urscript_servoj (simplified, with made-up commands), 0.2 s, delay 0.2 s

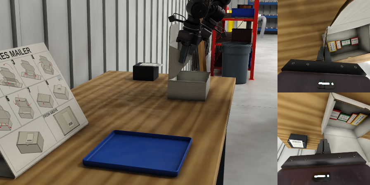R joints 87 45 -110 101 -39 -22 -66, 574 -135 168, 48 21 -85, -40 92 0, 2. L joints 87 34 -104 91 -63 -13 133, 554 124 168, 25 -6 -97, -23 -97 0, 2. Torso joints 839. Base. Camera 220 1622 400, 32 -92 -23, -94 -33 0
right: servoj([1.5153, 0.7841, -1.9238, 1.7569, -0.6869, -0.3763, -1.1495])
right: rq_move(250)
left: servoj([1.5248, 0.5854, -1.8167, 1.5930, -1.1038, -0.2281, 2.3154])
left: rq_move(250)
set_torso([0.839])
set_base([0.000, 0.000, 0.0000])

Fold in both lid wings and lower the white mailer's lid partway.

right: servoj([1.4537, 0.6759, -1.8691, 1.7833, -0.8188, -0.6447, -0.7620])
right: rq_move(255)
left: servoj([1.4811, 0.5034, -1.7780, 1.5947, -1.1877, -0.3661, 2.6876])
left: rq_move(254)
set_torso([0.840])
